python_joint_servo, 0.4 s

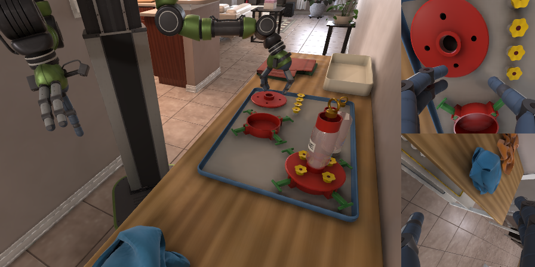R joints -8 -7 118 7 -111 8, 491 -149 229, 64 11 -76, 77 -4 64, 126, tips 0 -75 146, 12 74 147, -12 74 147. L joints 67 -9 98 26 -57 138, 265 554 89, 0 0 -100, 84 54 0, 58, tips 0 38 145, 12 -37 147, -12 -37 146. Torso joints 839. Base. Camera 1016 -7 510, -78 25 -57, 33 94 -5
right.servo_j([-0.136, -0.120, 2.066, 0.117, -1.932, 0.134])
right.gripper.move(0.126)
right.move_thumb(0.000, -0.075, 0.146)
right.move_index(0.012, 0.074, 0.147)
right.move_middle(-0.012, 0.074, 0.147)
left.servo_j([1.170, -0.160, 1.719, 0.448, -0.997, 2.401])
left.gripper.move(0.058)
left.move_thumb(0.000, 0.038, 0.145)
left.move_index(0.012, -0.037, 0.147)
left.move_middle(-0.012, -0.037, 0.146)
torso.move(0.839)
base.move(0.000, 0.000, 0.000)

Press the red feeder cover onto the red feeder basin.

left.servo_j([1.300, -0.192, 1.714, 0.376, -0.913, 2.533])
left.move_thumb(0.000, 0.037, 0.145)
left.move_index(0.012, -0.037, 0.146)
